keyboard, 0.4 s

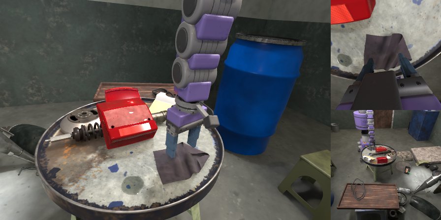R 72 320 406, -1 100 0, 78 0 62, 71. Base. Camera 870, 4 46 89, 100 -8 0

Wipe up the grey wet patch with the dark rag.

> f7
